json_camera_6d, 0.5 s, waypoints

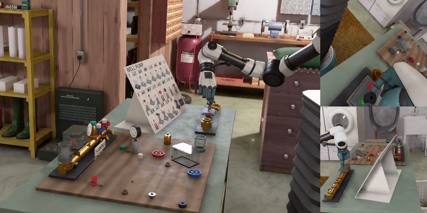R 223 -19 1852, -5 96 28, 2 28 -96, 10, tips 15 30 124, 15 65 125, 7 44 74, -10 40 66, -21 40 59. Base. Camera 1482, 4 -96 -28
{"arm": {"position": [0.223, -0.019, 1.852], "rotation": [0.999, 0.038, 0.033, 0.021, 0.281, -0.960], "gripper": 0.010, "thumb": [0.015, 0.030, 0.124], "index": [0.015, 0.065, 0.125], "middle": [0.007, 0.044, 0.074], "ring": [-0.010, 0.040, 0.066], "little": [-0.021, 0.040, 0.059]}, "base": [0.000, 0.000, 0.000]}

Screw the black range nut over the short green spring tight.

{"arm": {"position": [0.224, -0.019, 1.853], "rotation": [0.682, 0.230, -0.694, -0.730, 0.166, -0.663], "gripper": 0.000, "thumb": [0.020, 0.068, 0.106], "index": [0.023, 0.027, 0.106], "middle": [0.007, 0.044, 0.070], "ring": [-0.010, 0.040, 0.062], "little": [-0.021, 0.040, 0.056]}, "base": [0.000, 0.000, 0.000]}
